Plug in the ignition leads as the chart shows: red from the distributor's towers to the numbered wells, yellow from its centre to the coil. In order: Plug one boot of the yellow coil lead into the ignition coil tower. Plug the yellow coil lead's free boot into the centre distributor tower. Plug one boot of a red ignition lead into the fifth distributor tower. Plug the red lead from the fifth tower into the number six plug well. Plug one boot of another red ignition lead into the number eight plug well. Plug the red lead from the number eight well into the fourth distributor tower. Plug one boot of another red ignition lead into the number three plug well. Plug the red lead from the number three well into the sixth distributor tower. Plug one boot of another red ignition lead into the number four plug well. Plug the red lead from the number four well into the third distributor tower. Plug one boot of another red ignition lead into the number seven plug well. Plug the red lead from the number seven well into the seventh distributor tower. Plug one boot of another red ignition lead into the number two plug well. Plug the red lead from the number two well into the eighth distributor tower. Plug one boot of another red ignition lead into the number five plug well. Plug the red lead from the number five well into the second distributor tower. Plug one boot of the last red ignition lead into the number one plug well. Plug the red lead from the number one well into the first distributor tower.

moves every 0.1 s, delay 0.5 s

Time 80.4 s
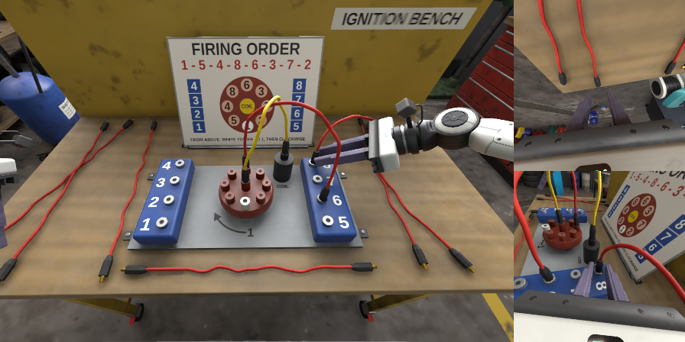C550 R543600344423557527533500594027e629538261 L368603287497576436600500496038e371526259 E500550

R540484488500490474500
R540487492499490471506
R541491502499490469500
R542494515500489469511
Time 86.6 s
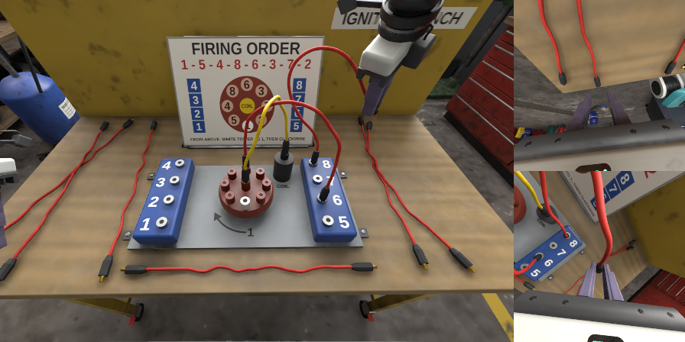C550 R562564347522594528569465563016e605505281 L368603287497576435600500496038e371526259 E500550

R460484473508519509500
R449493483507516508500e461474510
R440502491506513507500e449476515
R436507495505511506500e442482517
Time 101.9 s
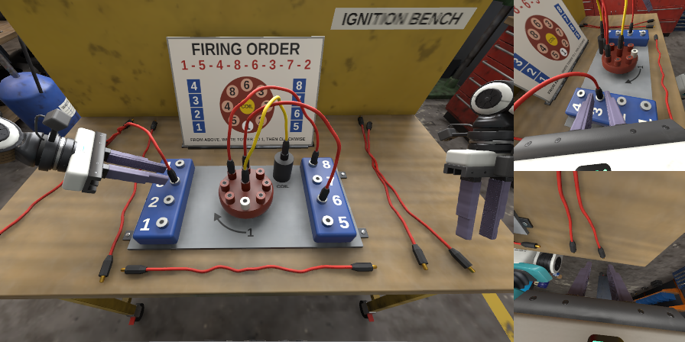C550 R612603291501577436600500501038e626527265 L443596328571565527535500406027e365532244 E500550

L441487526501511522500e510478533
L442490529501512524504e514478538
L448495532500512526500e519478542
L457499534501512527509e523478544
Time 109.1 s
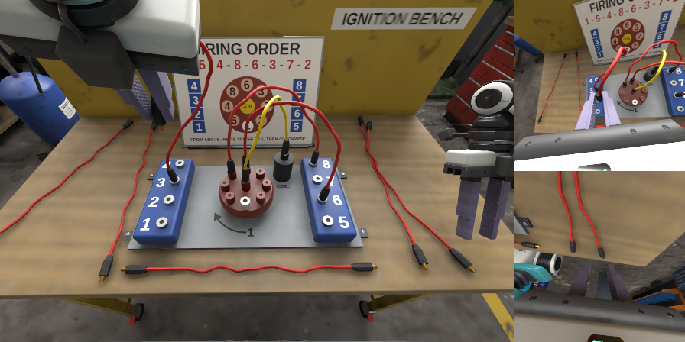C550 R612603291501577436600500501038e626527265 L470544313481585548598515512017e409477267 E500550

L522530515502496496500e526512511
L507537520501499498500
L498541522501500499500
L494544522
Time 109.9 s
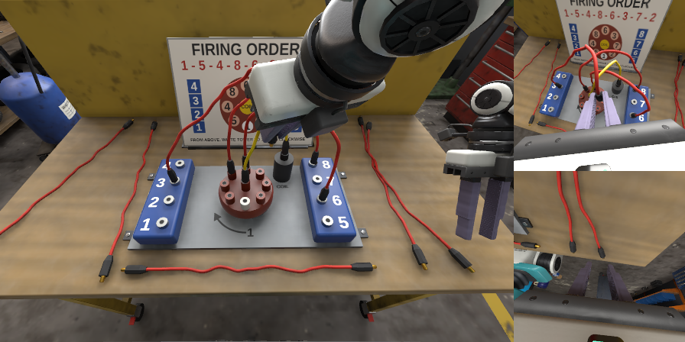C550 R612603291501577436600500501038e626527265 L507563322480583553594501535017e452481280 E500550

L497520506
L499511503
L500504501
L500501500
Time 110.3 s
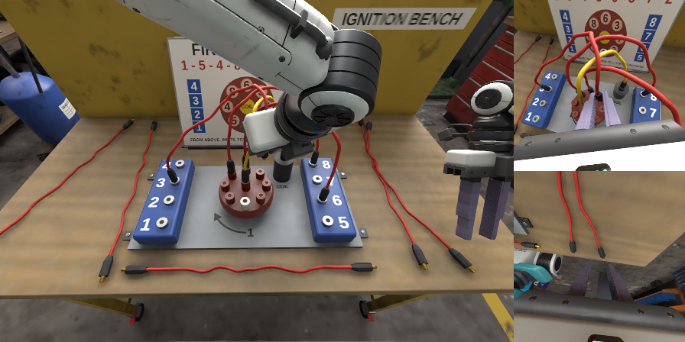C550 R612603291501577436600500501038e626527265 L504582331479582553594501535017e454489286 E500550

hold
hold
hold
L499502499
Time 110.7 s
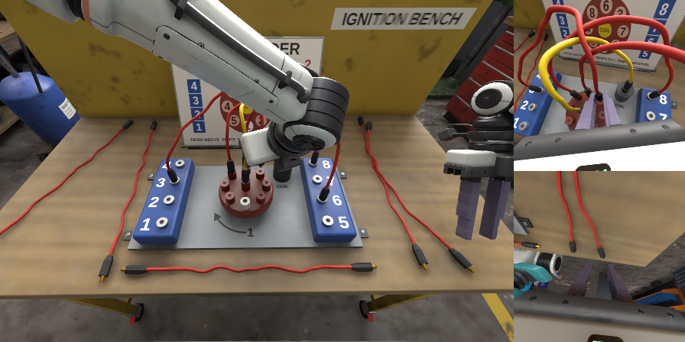C550 R612603291501577436600500501038e626527265 L503590333480582553594500535017e455492288 E500550

L499503498
L499505498
L499505499
L500506500
L500506500
L500506500
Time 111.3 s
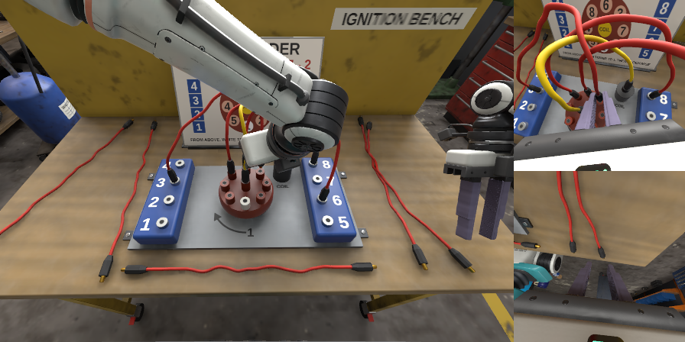C550 R612603291501577436600500501038e626527265 L503590333480582553594500535017e455493289 E500550

L500506500
L500507499
L500508499
L500508499
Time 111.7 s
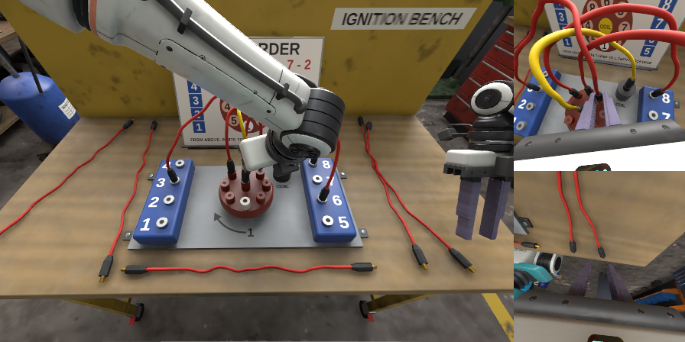C550 R612603291501577436600500501038e626527265 L503592333480582553594500535017e455493289 E500550

L500510499
L500512498
L500513498e498509506
L500512498e497511507
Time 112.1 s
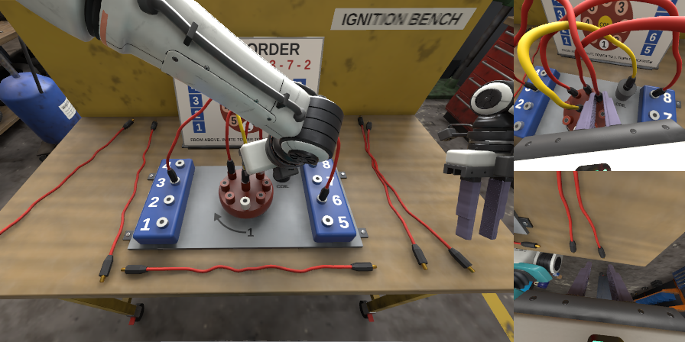C550 R612603291501577436600500501038e626527265 L503594333480582554594500535017e456495290 E500550

L500514498e495513508
L500517498
L500501501499500500500e500498499
L500501500498500499500
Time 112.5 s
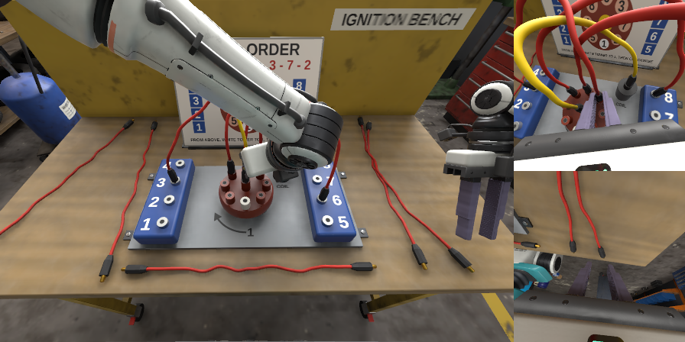C550 R612603291501577436600500501038e626527265 L503596333479581555594500535017e457496291 E500550

hold
hold
hold
hold
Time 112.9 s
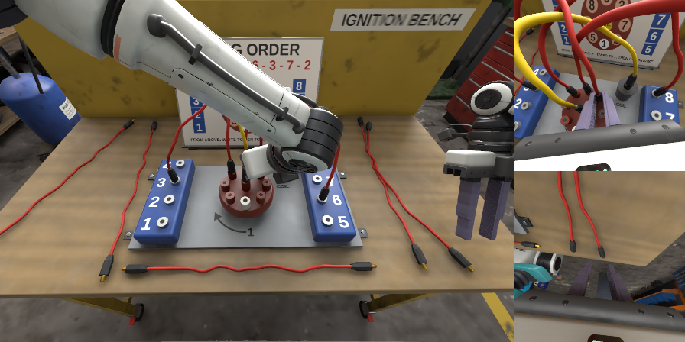C550 R612603291501577436600500501038e626527266 L503596333479581555594500535017e456497292 E500550

R500501500 L500501499499501500510
hold
hold
L500501499499500499500
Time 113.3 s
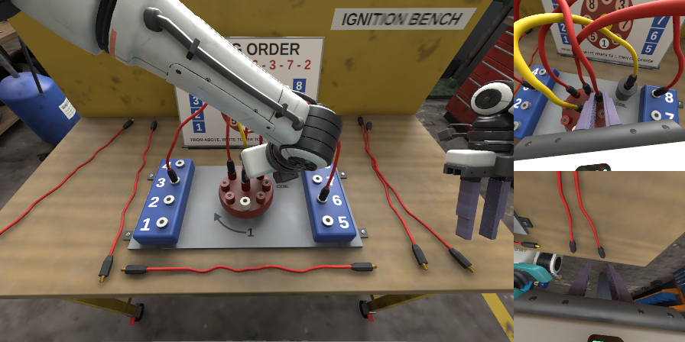C550 R612603291501577436600500501038e626527265 L503596333480581554593500535017e456497291 E500550

L500499499
L501494497
L503488493
L505478486
L507468481
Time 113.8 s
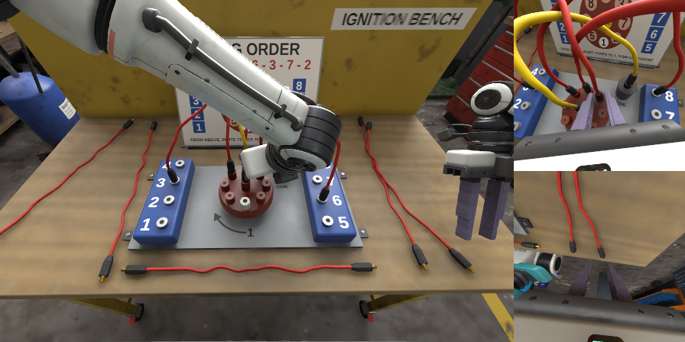C550 R612604291501577436600500501038e626527265 L503596332480582554594500535027e455497291 E500550

L508459478
L508453479e497476483
L506447483e494475481
L504443487e491477481
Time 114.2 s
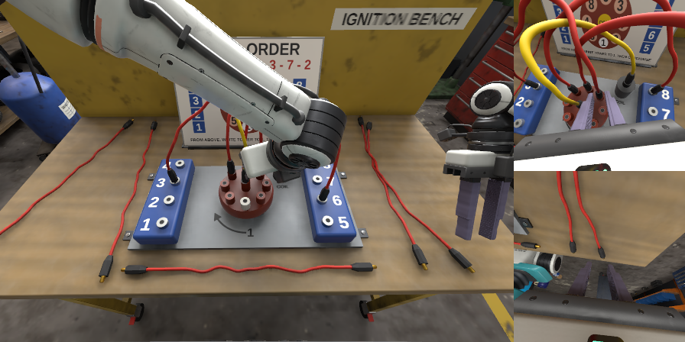C550 R612604291501577436600500501038e626527265 L504591329481582553594499535027e454494290 E500550

L500442490499500501500e487480483
L494446493497501501500e482484486
L480459493494502500500e469489491
L465472493491503500500
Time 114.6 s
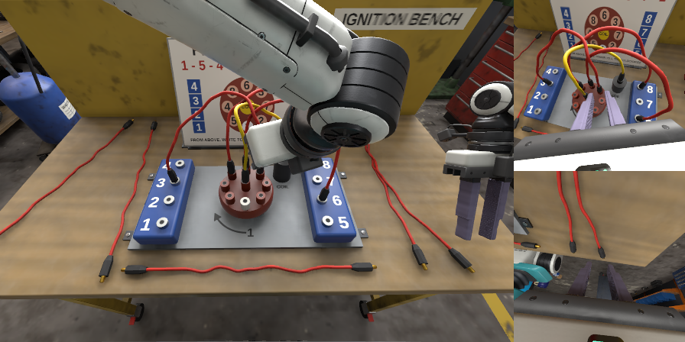C550 R612604291501577436600500501038e626527265 L507570320481582554594499534027e452484283 E500550

L449486494488505500500
L440497494486506500500
L435502493485506500500e434518495
L434502493484507501500e438521490
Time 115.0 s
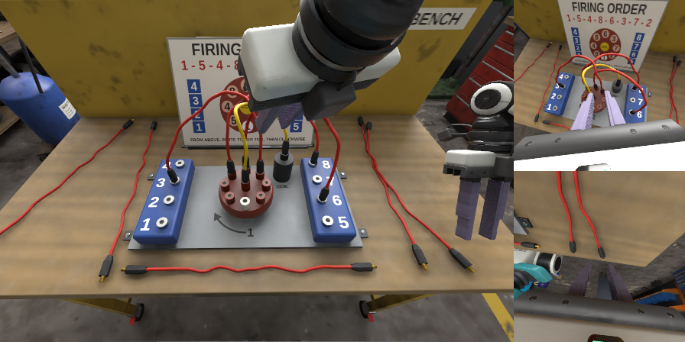C550 R612604291501577436600500501038e626527265 L504548316482585550595501533027e442477277 E500550

L434503492484507501500e444524487
L433503493484506501500e450526485
L433503493483506501500e456527484
L434504493483507501505e463526484
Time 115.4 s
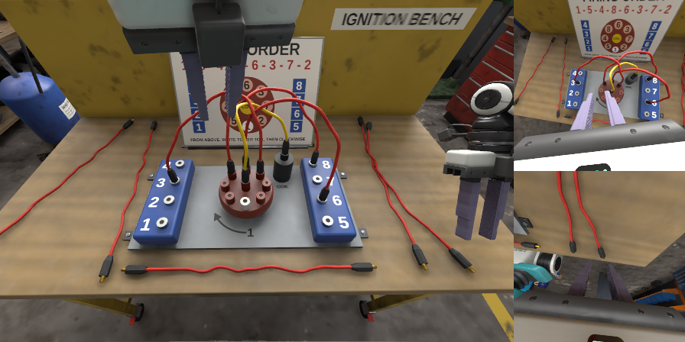C550 R612604291501577436600500501038e626527265 L483544314486592537597505525027e422479277 E500550

L436508493484506501500e470519481
L438513493485506501510e476512478
L441519494486506501500e481509479
L443525494487505501500e484514485
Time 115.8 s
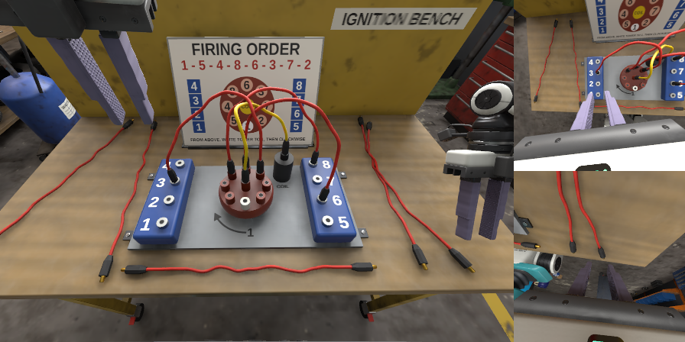C550 R612603291501577436600500501038e626527265 L451545310489599512599510511027e392493269 E500550

L445529495487505501500e485519491
L446531495487506501500e487521495
L446532494488506502500e489520496
L446532494488505502500e492518498
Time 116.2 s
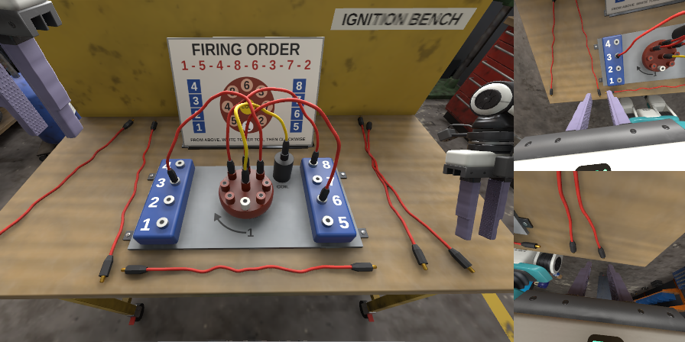C550 R612604291501577436600500501038e626527265 L427549307490599493600510500037e382499262 E500550

L445532495487505502500e495515500
L445532495487506501500e497514502
L446532494488506501500e499512506
L445532494488506502500e502510510
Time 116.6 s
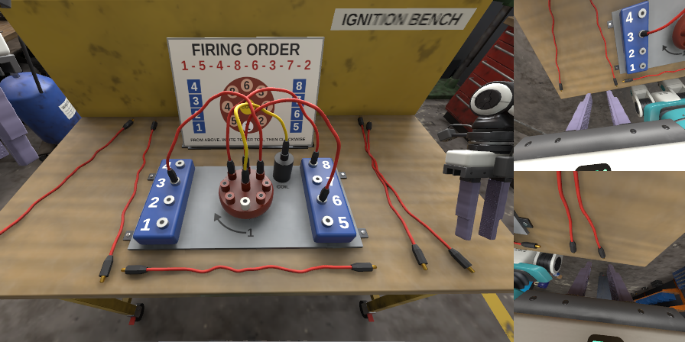C550 R612604291501577436600500501038e626527265 L404561305489596475599508489037e375506257 E500550

L445531495488506502500
L446531495488506502500
L451533494489505502500
L459534494491505502500
